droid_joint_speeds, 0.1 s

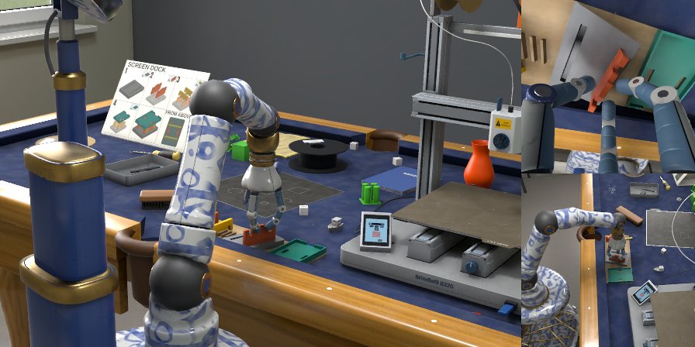R joints -28 23 3 92 0 65 127, 469 241 68, -1 1 -100, -10 -99 -1, 28, tips 0 -26 146, 16 10 146, -18 11 146. Torso joints 327. Base. Camera -801 -1188 794, 63 71 -30, 75 -66 1

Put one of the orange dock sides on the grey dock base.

[-0.08, 0.03, 0.00, -0.17, -0.07, 0.16, 0.06, 0.75, 0.000, 0.012, 0.001, 0.000, 0.000, 0.000, 0.000, 0.000, 0.000, 0.000, 0.000, 0.000, 0.00]
